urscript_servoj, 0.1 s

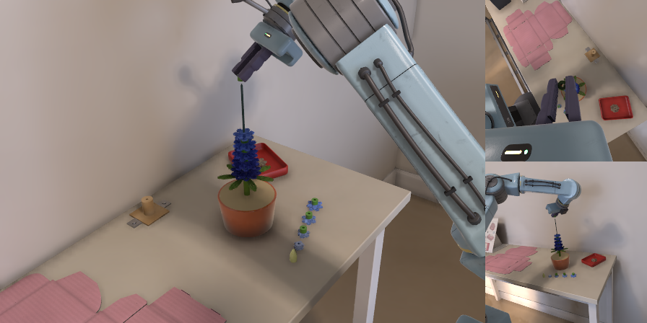R joints -9 43 -64 83 33 133 10, 613 -112 325, 33 69 -64, 91 -41 2, 12. Torso joints 430. Camera 64 521 665, 56 -64 -53, -77 -64 -4
servoj([-0.1558, 0.7555, -1.1186, 1.4421, 0.5699, 2.3235, 0.1677])
rq_move(211)
set_torso([0.430])

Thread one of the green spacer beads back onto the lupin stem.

servoj([-0.1600, 0.7611, -1.1185, 1.4525, 0.5802, 2.3151, 0.1634])
rq_move(221)
